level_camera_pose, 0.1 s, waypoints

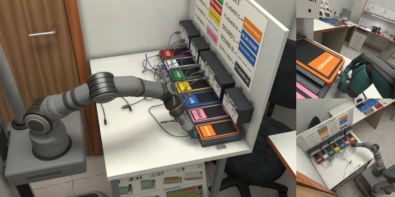R 175 936 865, 43 90 8, 23 -3 -97, 2, tips 15 28 91, 15 48 92, 5 38 53. Base. Camera 1760, -1 65 76, 100 1 0
R544734466543590508523497403002t500500500i500500500m500500500 B500500500

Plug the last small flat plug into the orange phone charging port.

R545734467543590508523498403000t504521486i505480484 B500499500
